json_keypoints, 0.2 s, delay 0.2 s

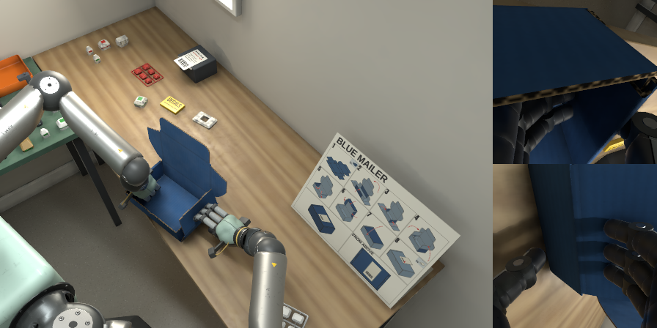R 524 -126 81, 1 88 -48, 1 48 88, 51, tips 0 -35 145, 23 33 146, 0 33 146, -23 34 146. L 513 148 30, 29 38 -88, -9 92 37, 4, tips 0 15 145, 23 -8 144, 0 -7 143, -23 -7 144. Base. Camera 113 -603 1200, 47 37 -80, 63 -78 0
{"right": {"points": [523.6, -231.0, 138.2, 523.9, -142.8, 49.3, 524.8, -108.6, 111.8], "thumb": [0.0, -35.5, 144.7], "index": [23.0, 33.4, 146.4], "middle": [0.0, 33.4, 146.3], "ring": [-23.0, 33.9, 146.2]}, "left": {"points": [478.4, 102.4, 135.1, 512.5, 159.1, 34.3, 514.5, 136.7, 25.2], "thumb": [0.0, 14.9, 145.2], "index": [23.0, -7.7, 144.0], "middle": [0.0, -7.0, 143.3], "ring": [-23.0, -6.8, 144.5]}, "base": [0.0, 0.0, 0.000]}

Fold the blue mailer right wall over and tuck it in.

{"right": {"points": [521.2, -161.1, 154.6, 523.4, -84.9, 57.6, 523.4, -49.4, 102.3], "thumb": [0.0, -22.0, 142.3], "index": [23.0, 26.6, 145.9], "middle": [0.0, 27.1, 145.8], "ring": [-23.0, 27.0, 145.7]}, "left": {"points": [479.0, 101.2, 131.6, 512.9, 157.9, 30.9, 514.6, 139.5, 23.2], "thumb": [0.0, -19.9, 121.8], "index": [23.0, 0.5, 141.4], "middle": [0.0, 6.6, 137.2], "ring": [-23.0, 0.4, 142.5]}, "base": [0.0, -0.1, 0.000]}
